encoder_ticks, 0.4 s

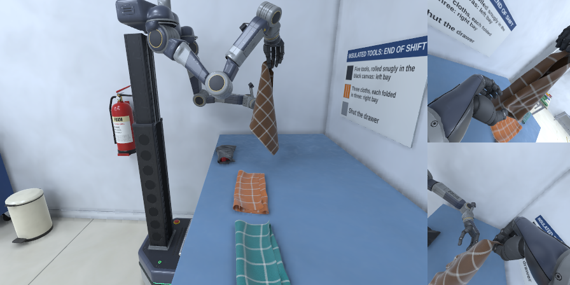R joints 20 57 -20 86 73 -103 -37, 517 -89 1301, 7 27 -96, 25 93 27, 0, tips 16 40 124, 22 51 126, 4 48 126, -13 47 122, -27 49 109. L joints 44 20 -56 72 101 -56 -9, 495 5 1087, -23 -96 -17, -97 23 0, 33, tips 15 -24 124, 21 -71 125, 4 -72 125, -12 -72 121, -27 -74 109. Torso joints 791. Base. Camera 389 -1168 1282, -12 95 -30, 99 11 -4
2271,2697,1823,3031,2874,881,1625,0,16,40,124,22,51,126,4,48,126,-13,47,122,-27,49,109,2546,2270,1408,2867,3201,1405,1945,33,15,-24,124,21,-71,125,4,-72,125,-12,-72,121,-27,-74,109,791,0,0,2048

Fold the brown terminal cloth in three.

2271,2697,1823,3031,2874,881,1625,0,17,54,119,20,41,122,5,43,123,-13,47,122,-27,49,109,2502,2269,1406,2873,3199,1445,1957,33,15,-22,124,21,-70,125,4,-71,125,-12,-72,122,-27,-74,109,791,0,0,2048
